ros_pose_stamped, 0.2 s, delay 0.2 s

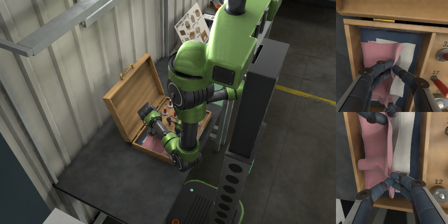R 231 -20 64, 11 19 -98, 5 -98 -19, 0, tips 0 -5 145, 12 5 147, -12 6 147. L 362 -14 63, -2 6 -100, 0 -100 -6, 0, tips 0 9 147, 12 -6 148, -12 -7 148. Base. Camera -181 902 1357, 31 -61 -73, -89 -45 0
right_pose: {position: {x: 0.2315, y: -0.0200, z: 0.0643}, orientation: {x: -0.994, y: -0.022, z: -0.055, w: 0.097}}
right_gripper: {position: 0.0000}
right_thumb: {thumb_x: 0.0000, thumb_y: -0.0049, thumb_z: 0.1453}
right_index: {index_x: 0.0115, index_y: 0.0050, index_z: 0.1473}
right_middle: {middle_x: -0.0115, middle_y: 0.0062, middle_z: 0.1470}
left_pose: {position: {x: 0.3617, y: -0.0141, z: 0.0632}, orientation: {x: -1.000, y: -0.001, z: 0.009, w: 0.030}}
left_gripper: {position: 0.0000}
left_thumb: {thumb_x: 0.0000, thumb_y: 0.0090, thumb_z: 0.1469}
left_index: {index_x: 0.0115, index_y: -0.0056, index_z: 0.1477}
left_middle: {middle_x: -0.0115, middle_y: -0.0072, middle_z: 0.1481}
base: {forward: 0.0000, left: 0.0000, turn_left: 0.000}

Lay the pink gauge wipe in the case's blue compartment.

right_pose: {position: {x: 0.2311, y: -0.0361, z: 0.0492}, orientation: {x: -0.994, y: -0.027, z: -0.056, w: 0.093}}
right_thumb: {thumb_x: 0.0000, thumb_y: 0.0159, thumb_z: 0.1335}
right_index: {index_x: 0.0115, index_y: -0.0131, index_z: 0.1382}
right_middle: {middle_x: -0.0115, middle_y: -0.0128, middle_z: 0.1377}
left_pose: {position: {x: 0.3616, y: -0.0275, z: 0.0488}, orientation: {x: -0.999, y: -0.001, z: 0.009, w: 0.030}}
left_gripper: {position: 0.0001}
left_thumb: {thumb_x: 0.0000, thumb_y: -0.0173, thumb_z: 0.1322}
left_index: {index_x: 0.0115, index_y: 0.0136, index_z: 0.1379}
left_middle: {middle_x: -0.0115, middle_y: 0.0132, middle_z: 0.1372}
base: {forward: 0.0000, left: 0.0001, turn_left: 0.000}
